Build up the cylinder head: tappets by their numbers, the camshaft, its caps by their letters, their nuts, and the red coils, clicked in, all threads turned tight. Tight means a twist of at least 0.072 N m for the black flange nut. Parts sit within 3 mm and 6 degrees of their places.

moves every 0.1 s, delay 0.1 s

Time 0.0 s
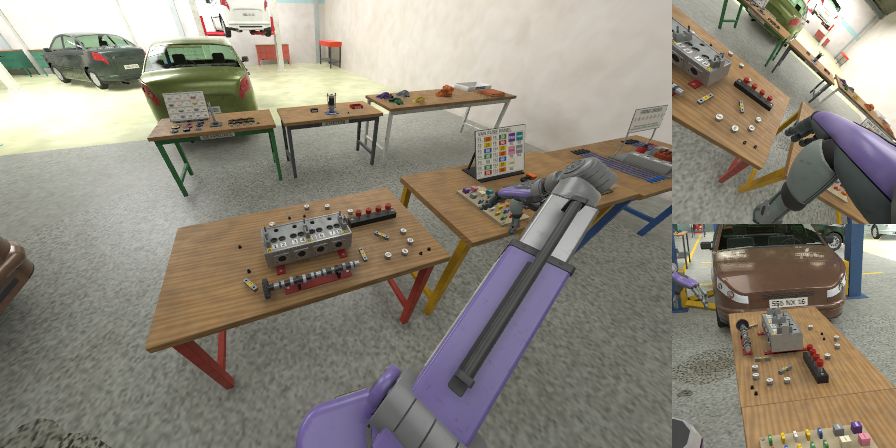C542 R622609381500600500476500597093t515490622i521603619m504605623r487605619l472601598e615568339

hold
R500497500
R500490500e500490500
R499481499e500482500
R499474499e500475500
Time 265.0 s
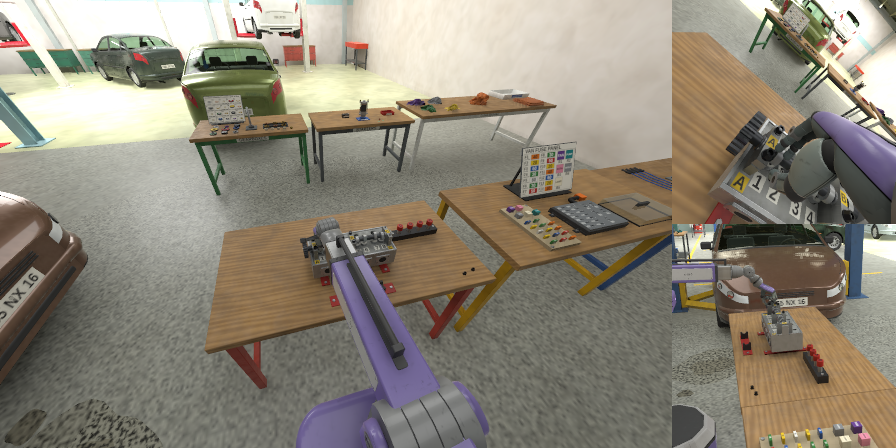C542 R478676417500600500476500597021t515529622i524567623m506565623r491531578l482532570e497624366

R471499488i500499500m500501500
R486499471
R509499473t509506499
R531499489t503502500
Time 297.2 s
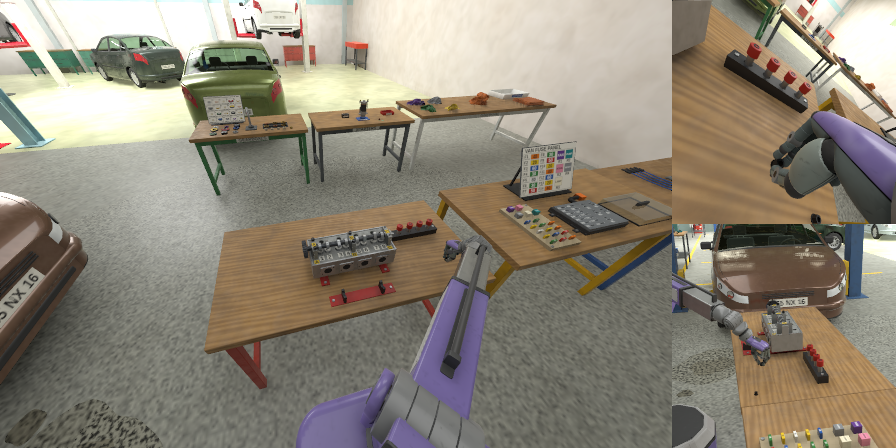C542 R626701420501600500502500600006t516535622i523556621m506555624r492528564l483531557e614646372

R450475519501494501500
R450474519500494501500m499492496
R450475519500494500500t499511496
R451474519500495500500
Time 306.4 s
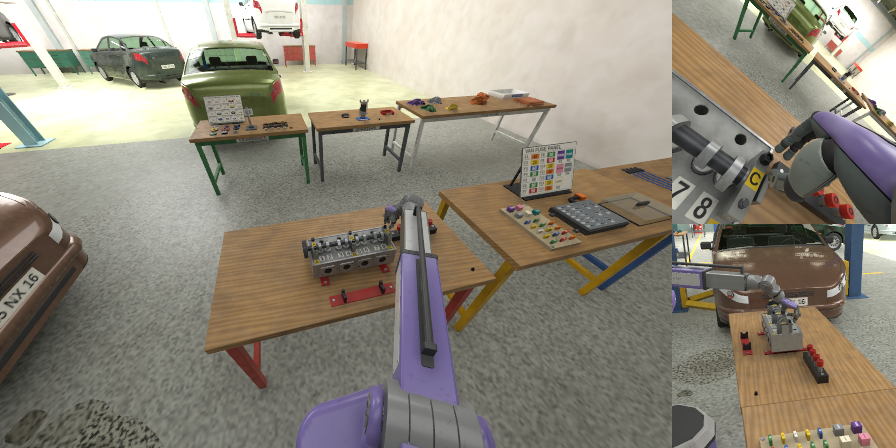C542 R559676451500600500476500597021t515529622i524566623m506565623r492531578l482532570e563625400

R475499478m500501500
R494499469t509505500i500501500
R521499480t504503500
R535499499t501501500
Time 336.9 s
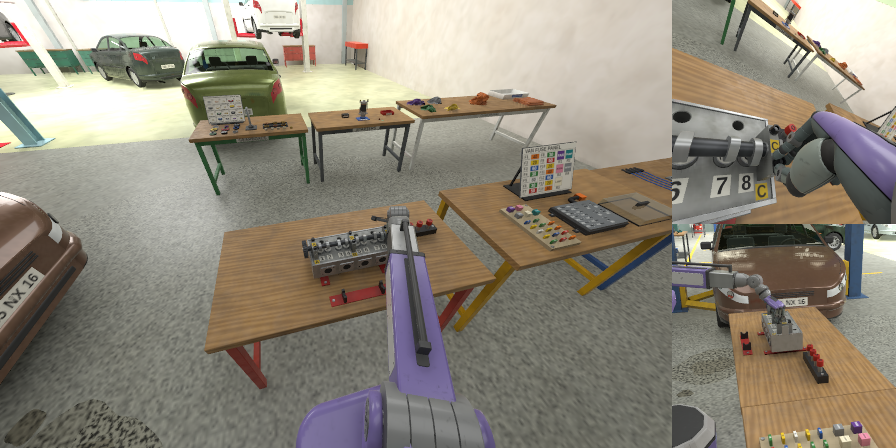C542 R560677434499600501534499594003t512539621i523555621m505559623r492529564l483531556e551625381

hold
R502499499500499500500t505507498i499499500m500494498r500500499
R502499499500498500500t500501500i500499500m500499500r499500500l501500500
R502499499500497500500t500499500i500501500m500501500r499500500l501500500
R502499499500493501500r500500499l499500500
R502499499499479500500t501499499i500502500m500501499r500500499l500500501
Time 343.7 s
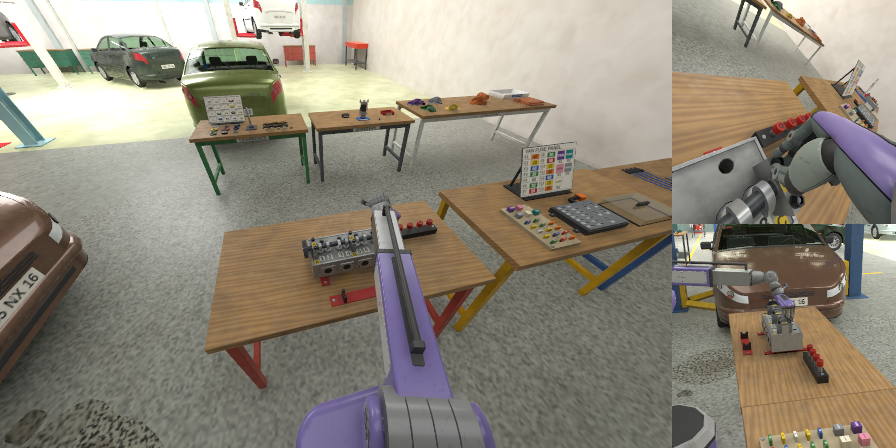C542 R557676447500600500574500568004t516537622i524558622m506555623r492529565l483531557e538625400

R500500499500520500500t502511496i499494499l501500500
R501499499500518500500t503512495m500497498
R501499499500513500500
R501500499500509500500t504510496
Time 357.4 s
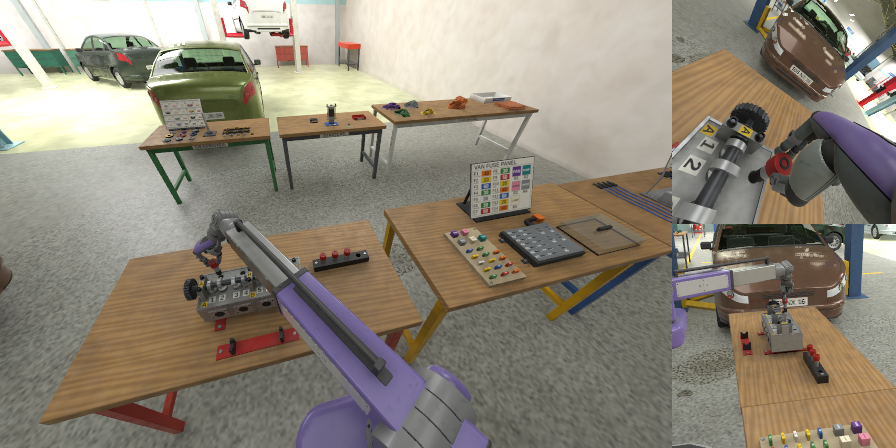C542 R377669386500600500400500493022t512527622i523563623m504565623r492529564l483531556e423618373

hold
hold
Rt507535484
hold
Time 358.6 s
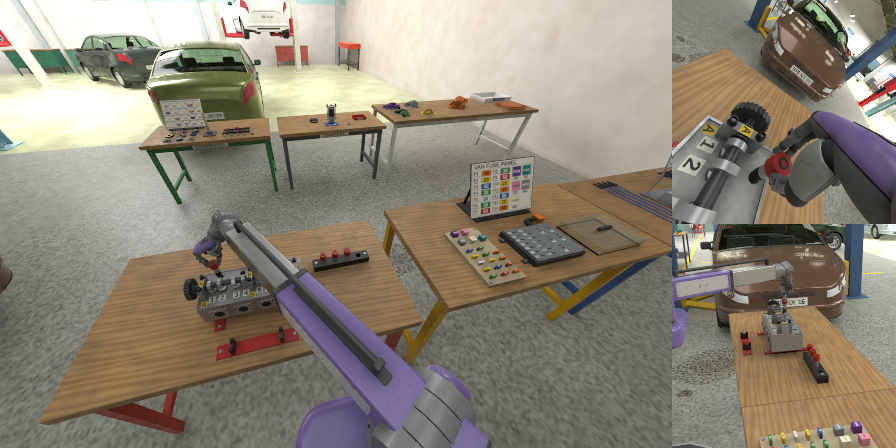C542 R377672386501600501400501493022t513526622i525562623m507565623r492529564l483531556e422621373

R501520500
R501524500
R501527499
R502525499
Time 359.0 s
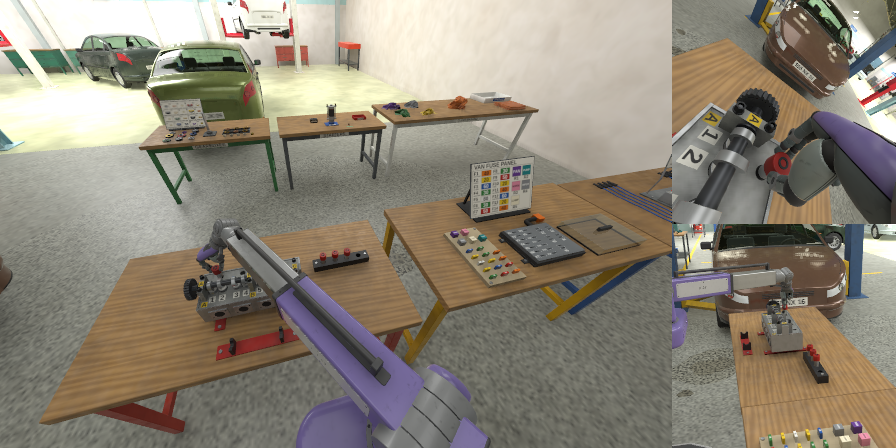C542 R377681386502600502400502493023t517526622i523563623m506564623r492529564l483531556e422626373

R502521499
R502517500
R502514499
R502510499t503535484i497479493m500482492
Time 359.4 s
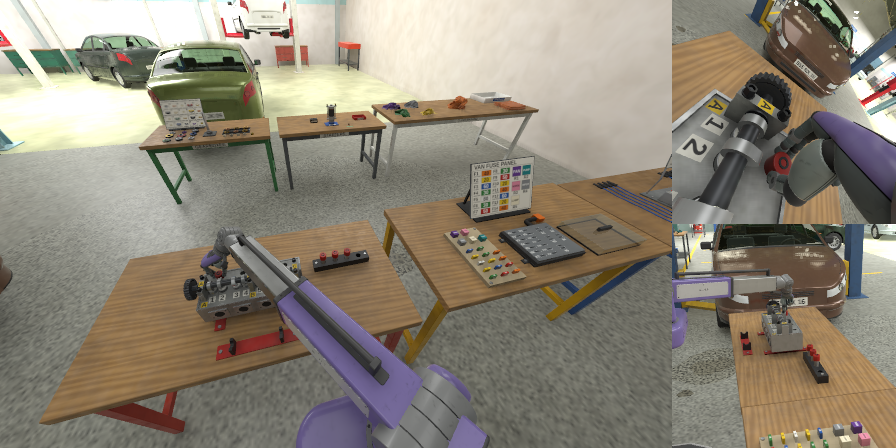C542 R377689386502600502400502493022t517526622i523563623m506564622r492529564l483531556e422635373

R502513499
R502515499i498480494m499481492
R502517499
hold
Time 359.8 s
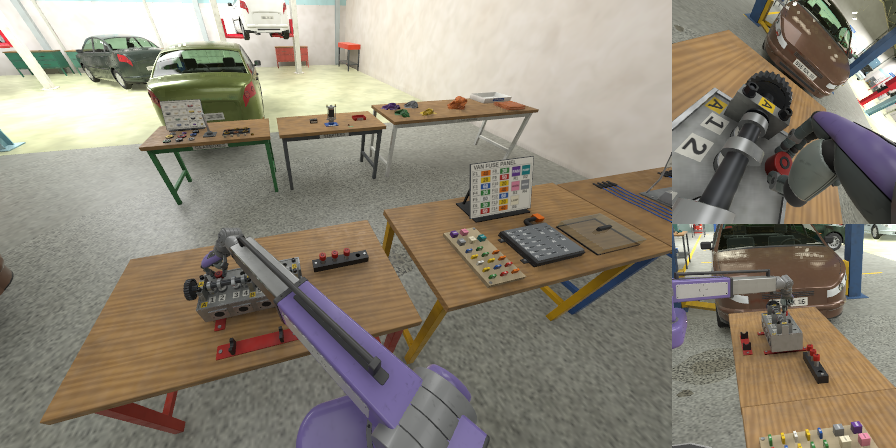C542 R376689387501600502400501494022t516527621i524563623m504564623r492529564l483531556e421636374

hold
hold
R501508500
R501502500
R501498500
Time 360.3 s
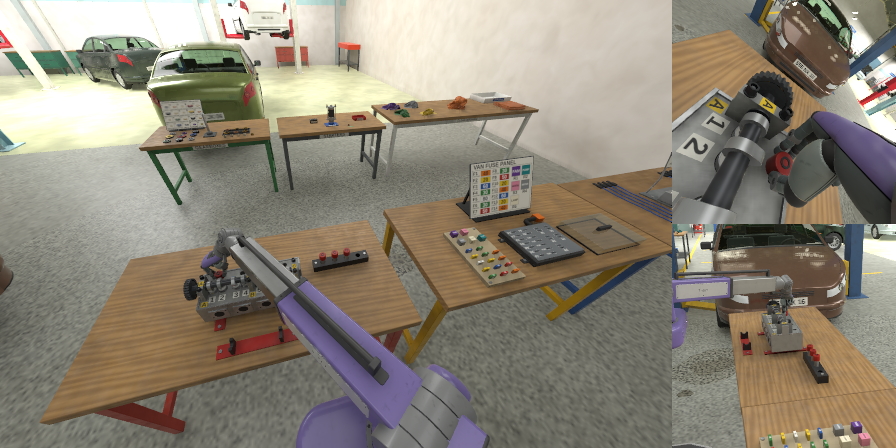C542 R376689387501600503400502493022t515527621i524563623m504564623r492529564l483531556e421636374

R502496499
R502496499
hold
hold
R502497499500502500500t502519494i498490498m501490496r500500499
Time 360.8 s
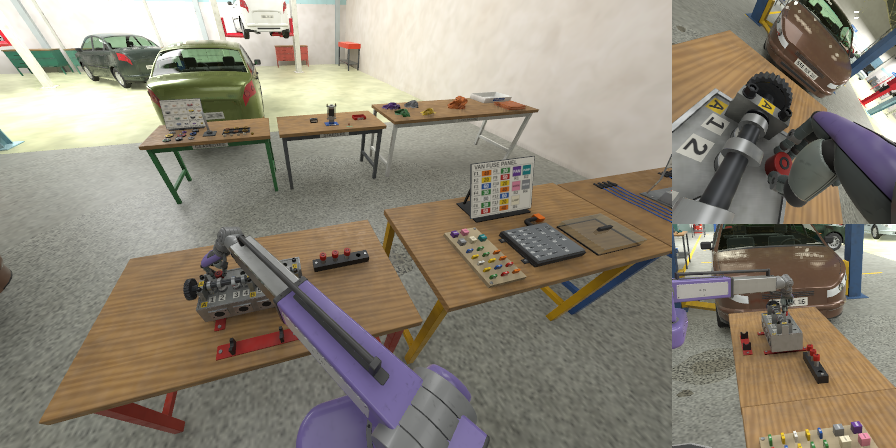C542 R377689386502600502400502493022t516526621i524563623m504564623r492529564l483531556e422635373

R501497499500503500500t500499500i500499500m500499500r500500501l500500501
R501497499500501500500i500501500m500501500r500500499l499500500
R502494499500498500500r500500499l500500499
R504483500t500500499i500501500r500500499l501500500
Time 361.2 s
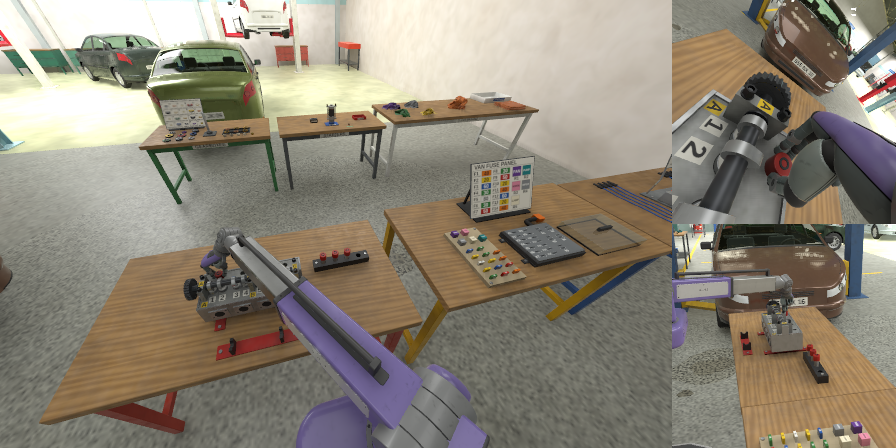C542 R377688386502600502400502495026t515524622i524564623m504566624r492528564l482531557e422634373

R507470502500500500500i500501500m500500499l501500500
R520465506500504500500t500496500i500505499m500504499r500500501l500500501
R535468510500506500500t500494501i500510500m501509500r500500505l500500506
R548476514500509500500t500491501i499512500m502511500r499501509l501499507
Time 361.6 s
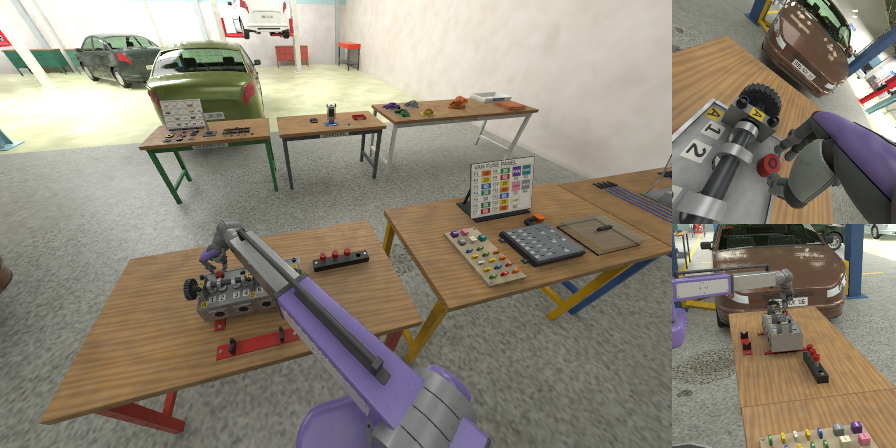C542 R380679387502600502400502495028t515524621i524566623m504567623r492528564l482531556e425627373

R555484517500510500500t500490501i499512500m502511500r500501507l500501507
R557492517500510500500t500493500m501508500
R557496518500510500500t500497500m501505500r500501503l500501503
R558499518500511500500i500502500r500501503l500501502
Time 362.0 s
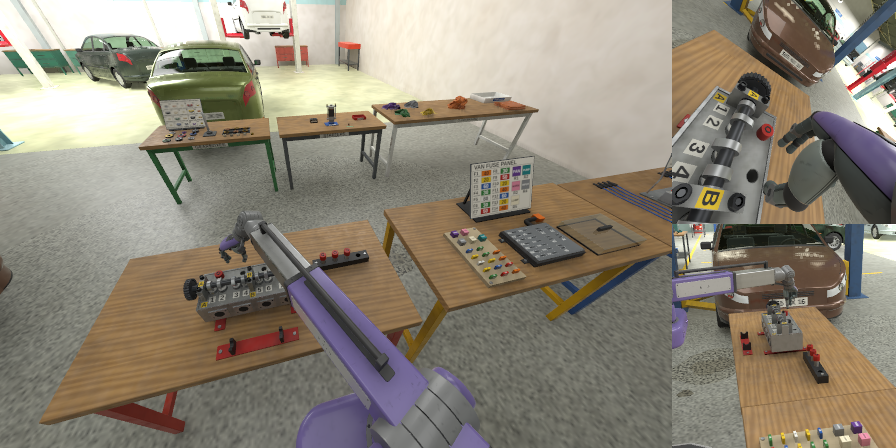C542 R400672394502600502400502508052t515513622i524580623m506580623r492529572l482531564e443621374

R558501518500511500500r499502505l500501506
R557502517500510500500
R557503518500510500500
R558503518500511500500
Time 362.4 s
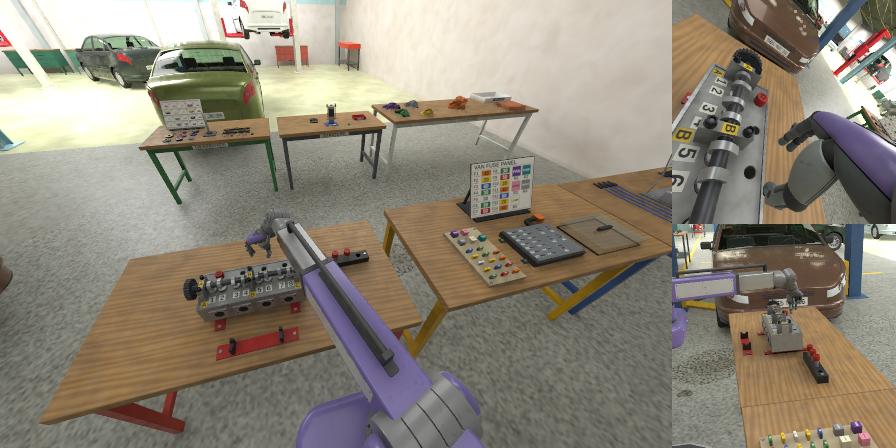C542 R423673401501600501403501523054t515513622i524582623m506582623r491531577l482532569e464621376

R558503518500511500500
R558503517500511499500
R558503518500510499500
R558503518500510500500
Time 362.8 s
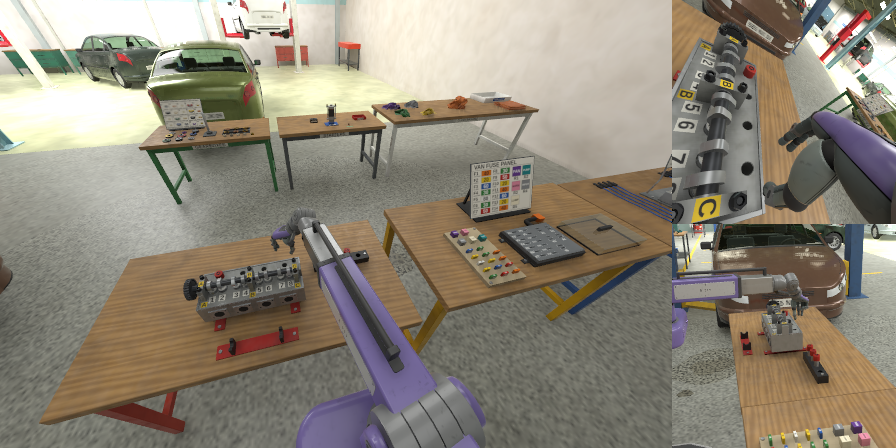C542 R445674408501600501407500537054t515513622i524582623m506582623r491532578l482532570e483623377

R558503518500511500500
R558503518500511500500
R557503518500510499500
R557505518500510499500
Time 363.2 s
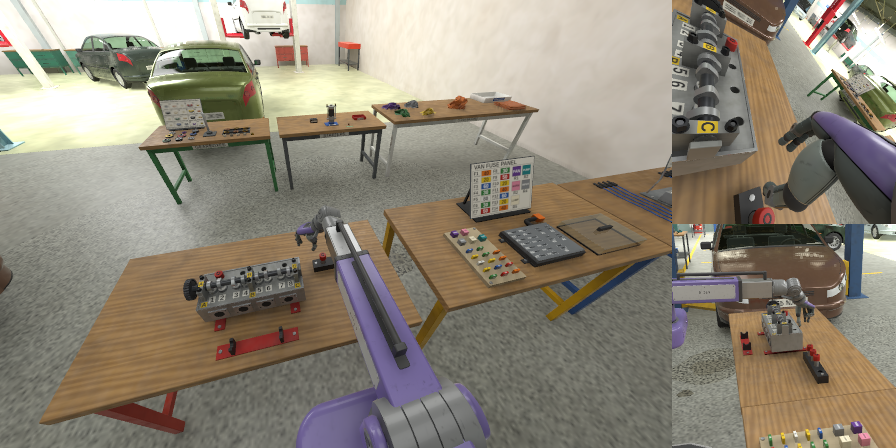C542 R469676415500600500414500551054t515513622i524582623m506582623r491532578l482532570e501624380

R557506517500511500500
R557509517500511500500
R556512517500510500500
R553519517500510499500
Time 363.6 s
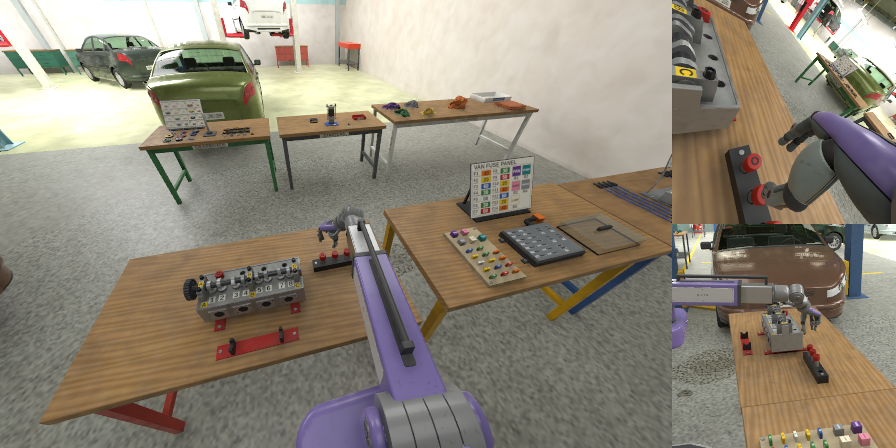C542 R491679422500600500422500562054t515513622i524582623m506582623r491532578l482532570e518626383

R548525515501509499500
R535528510501506499500
R521528506500504500500
R508518502
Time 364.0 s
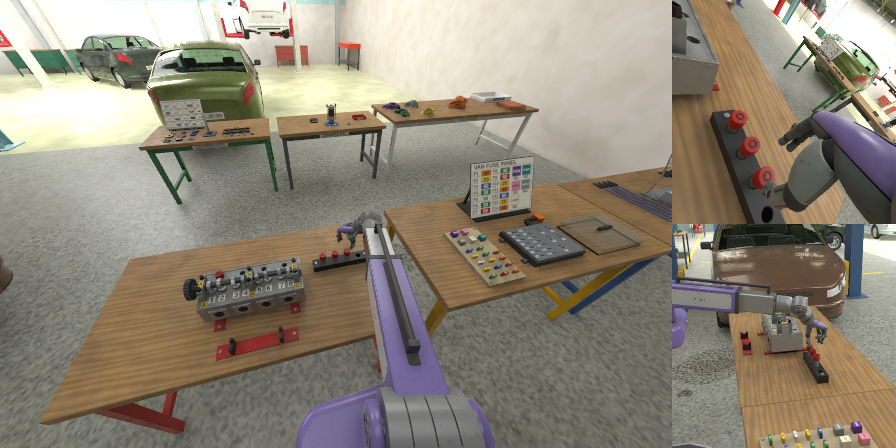C542 R510688428500600500430500571054t515513622i524582623m506582623r491532578l482532570e532634386

hold
R500500499
hold
hold
hold
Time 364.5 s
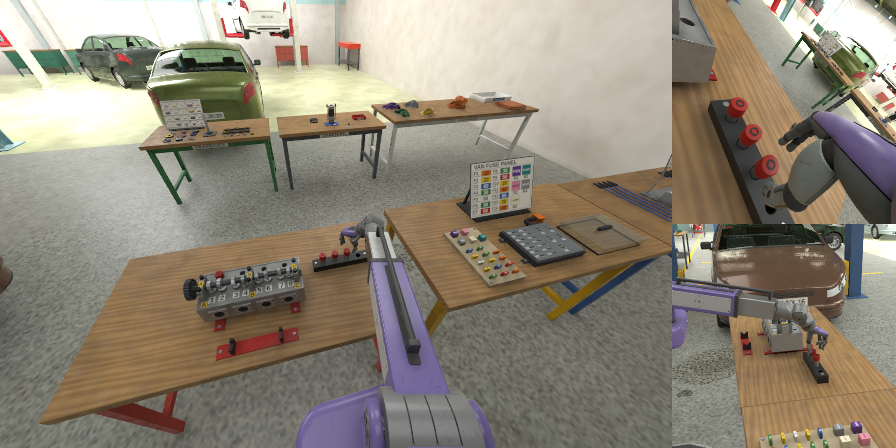C542 R512693429500600500431500572054t515513622i524582623m506582623r491532578l482532570e534638387

hold
R499499499
hold
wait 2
R500509500t500501500m500498500
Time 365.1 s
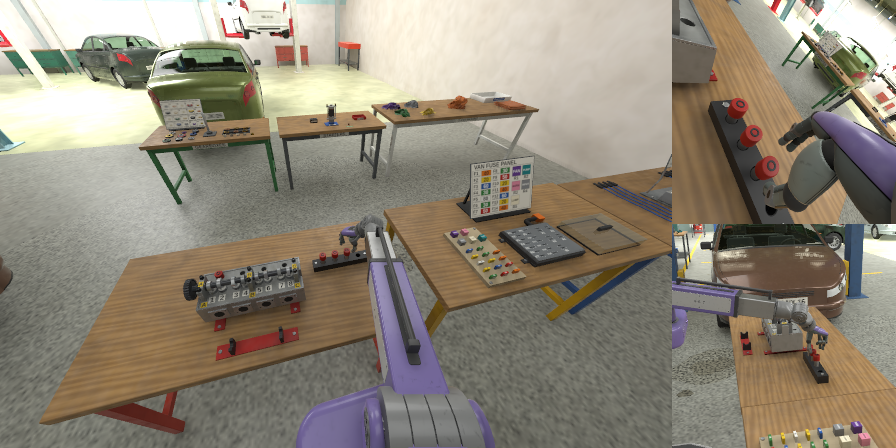C542 R511693429500600500431500572054t515513622i524582623m506582623r491532578l482532570e533638386

R500518501501500500500t500505500i500496500m500495500
R500521501t500508500i500493500m500491500
R500517500t500511500i500490500m500489500
R500510499i500490500m500489500
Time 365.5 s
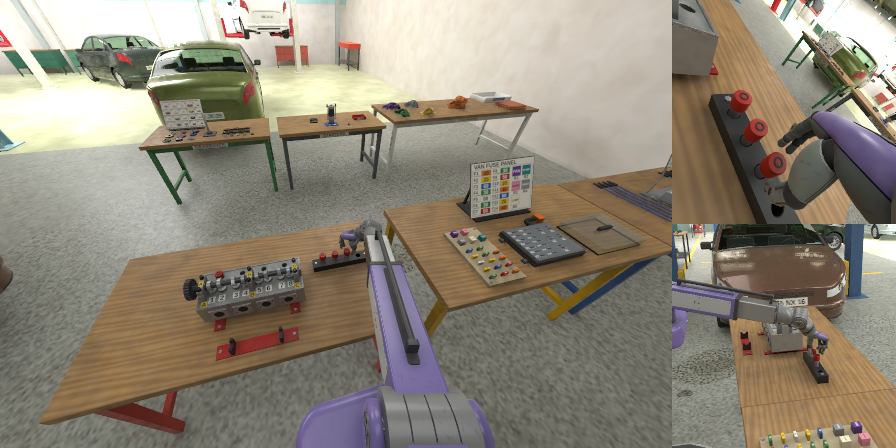C542 R511700429500600500431500572040t515520622i524576623m506574623r491532578l482532570e533645387

Ri500490500m500489500
Rt500503500i500492500m500495500
R501500499t500505500i500493500m500497500
Rt500505498m500496498
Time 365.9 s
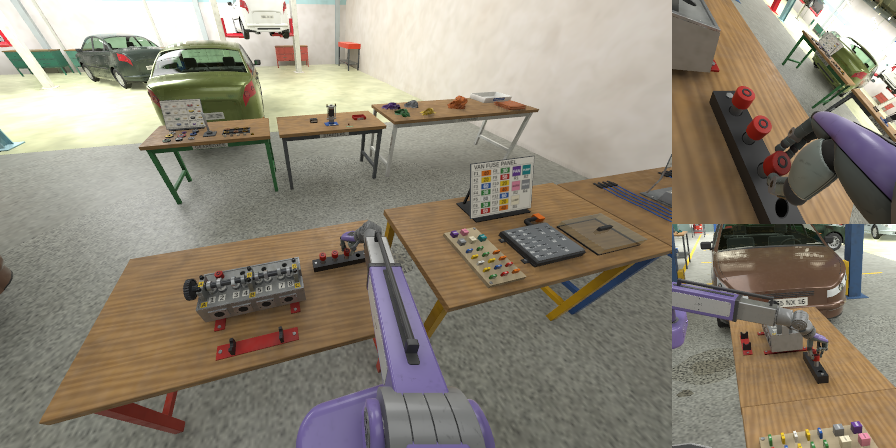C542 R511701429500600501431500572027t515524622i524567623m506566623r491532578l482532570e533646387

Rt502518494i499490498m500489496r500499496l501500498
Rt503529488i498484496m499483493l501499496
Rt503525490i498486496m499486494r500499496l502499496
Rt502524491r500499496l502499496
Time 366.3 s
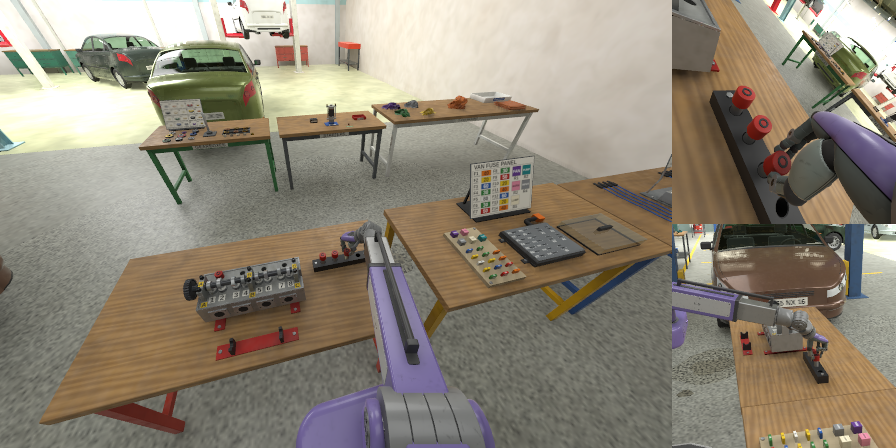C542 R511702429500600501431500572023t515526621i525565623m506564623r491531575l483531566e533646387

Rr500499496l502500496
Rr500499496l501499496
R500491500m500487495r500499496l501499496
R500477499r500499496l500500497
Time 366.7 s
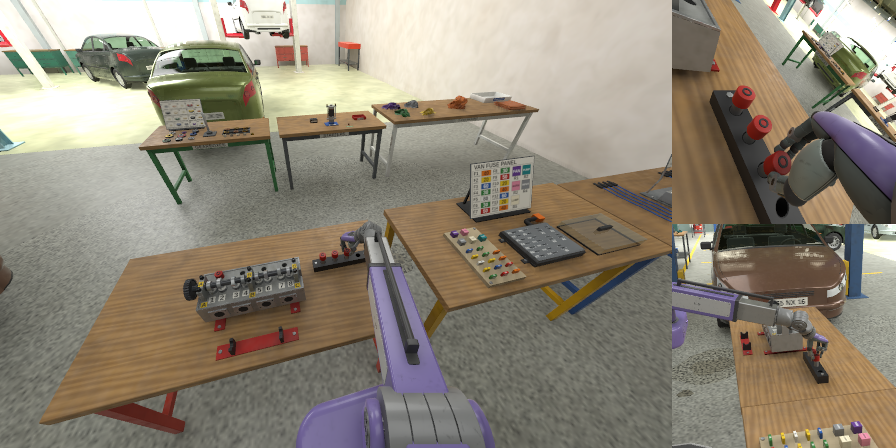C542 R511701429500600501431500572023t515526622i524565623m506564623r491530572l484530561e533645387

R499461499500499500500
R496450497r500499496l500501498
R487448495500496500500t503528489i497485496m499485494r500500496
R475452490500493500500t503531487i497483495m499483493r500500496l500500498
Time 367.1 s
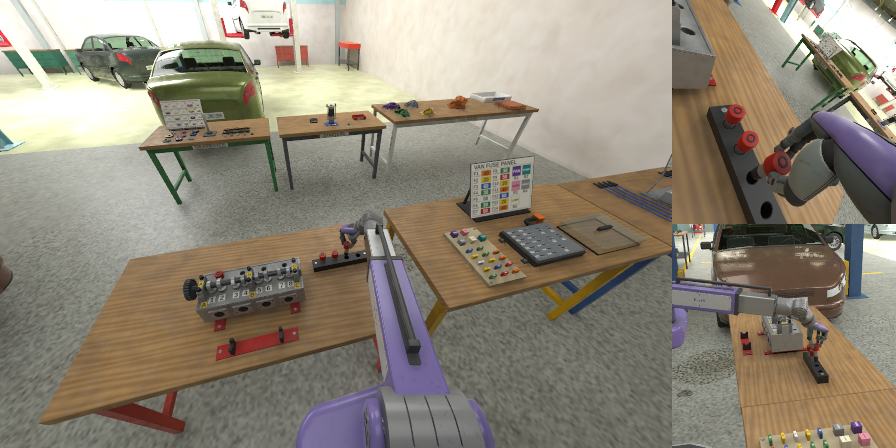C542 R509683429501600501429500571023t515526622i524565623m506564623r491529568l484531558e531631386

R463461487500490500500t504534484i497481494m499482491r500500496l500500499
R455471484500488500500r500500496
R451479483500487500500
R449485482500486501500
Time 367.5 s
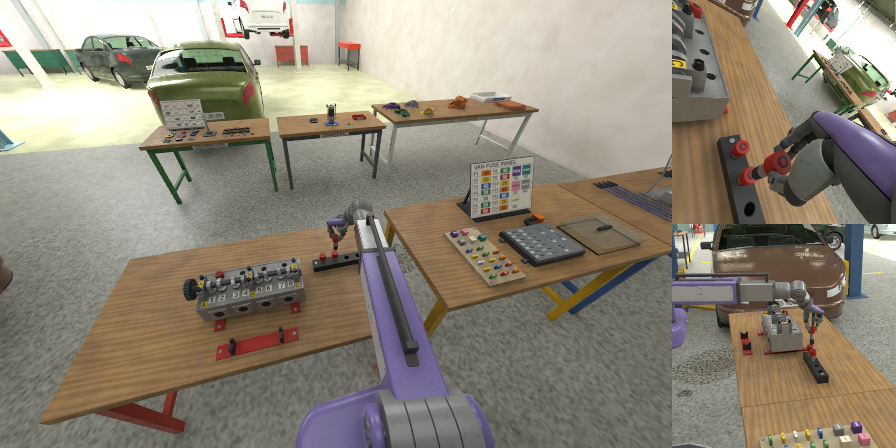C542 R492671423501600501419500559022t516527621i525565623m505564623r492529565l483531556e519620384

R448487481500486501500
R448488481500486501500
R448488482500486500500
R448488482500486500500
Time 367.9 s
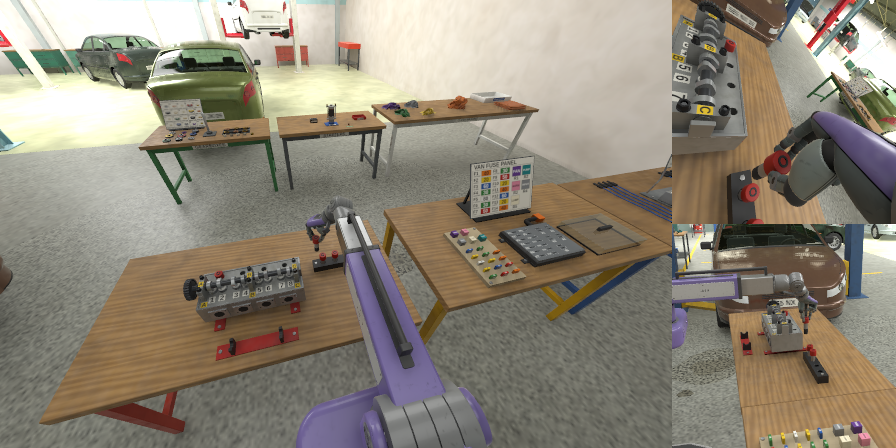C542 R471666416501600501409500542022t516527621i525565623m505564623r492529565l483531556e503616382

R449488482500486501500
R449488481500486501500
R448487481500486501500
R448487482500486501500
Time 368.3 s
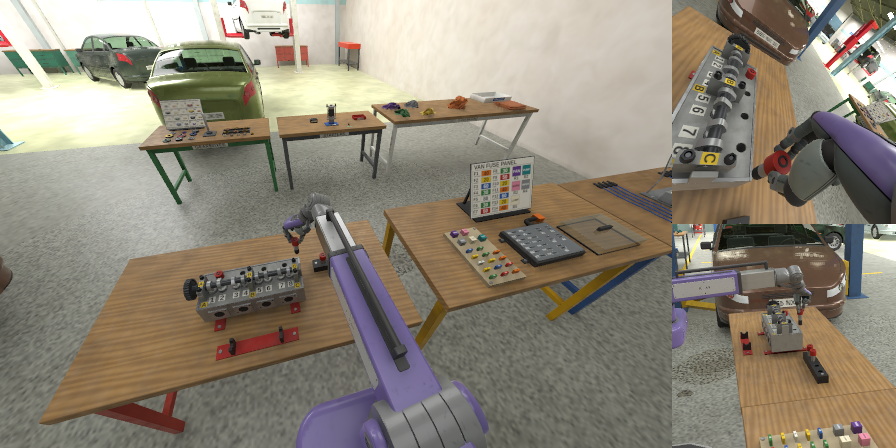C542 R450662409501600502403501524022t516527621i525565623m505564623r492529565l483531556e486612381

R448487482500486501500
R448488482500485501500
R448490481500486500500
R448493481500486500500
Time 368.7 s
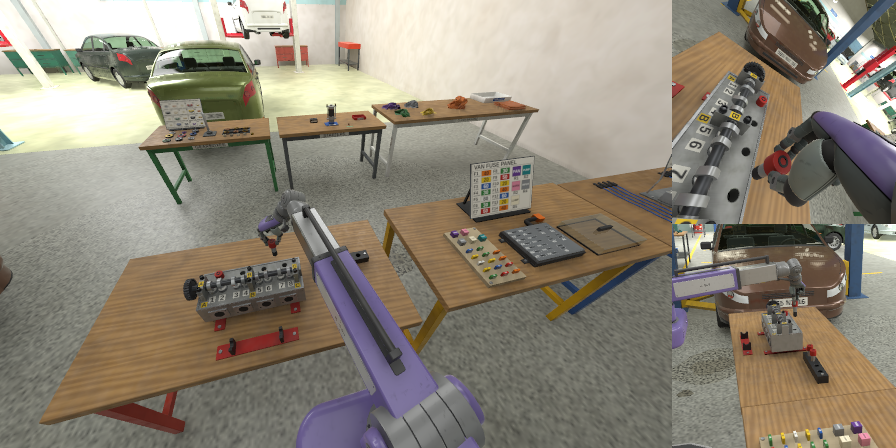C542 R428658402501600502400501504022t516527621i525565623m505564623r492529565l483531556e468609381

R448496481500486501500
R449501482500486501500
R452510483500487501500
R459520485500488501500t503533485i496480494
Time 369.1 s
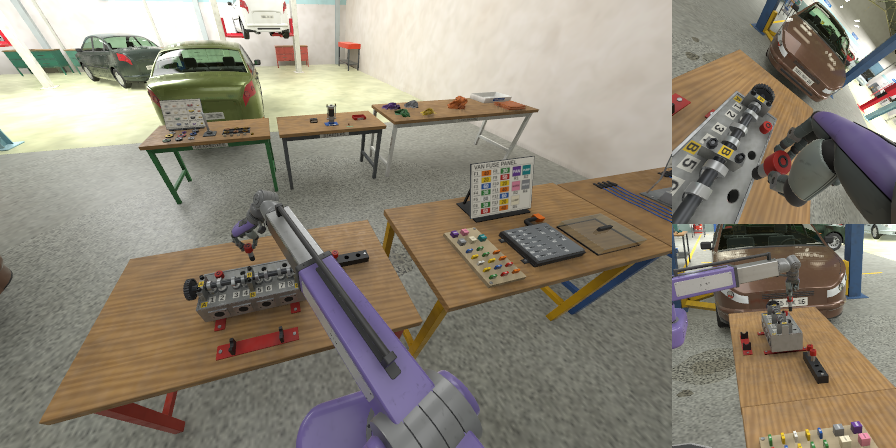C542 R410658395500600502401501487022t516527621i525565623m505564623r492529565l483531556e454608381

R470527489500491501500
R483529494
R494523497500498501500
R499511498
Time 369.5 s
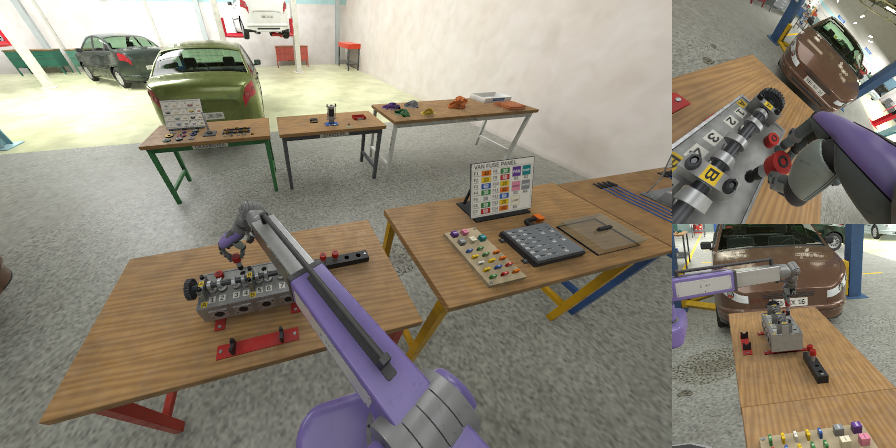C542 R398669392500600502403500476023t516527621i524565623m505564623r492529565l483531556e441617381

R501502499
hold
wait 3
R502497499
hold
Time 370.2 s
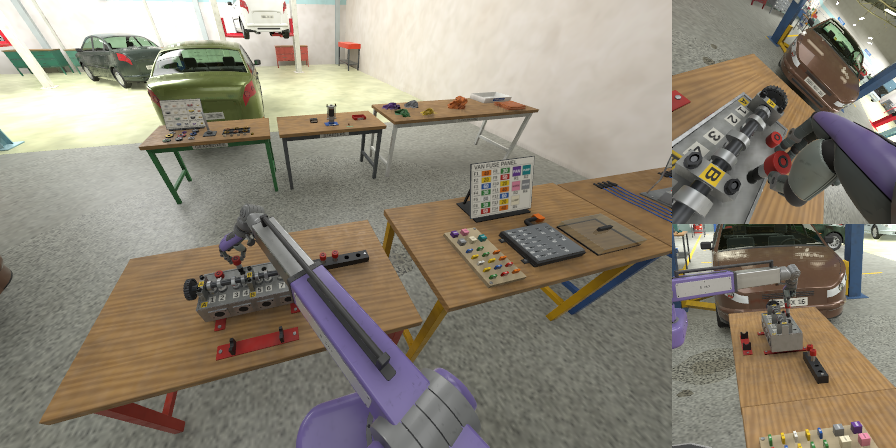C542 R398671392499600502403500476023t516527621i524565623m505564623r492529565l483531556e441620381

hold
Rt502533485i497479493
hold
hold
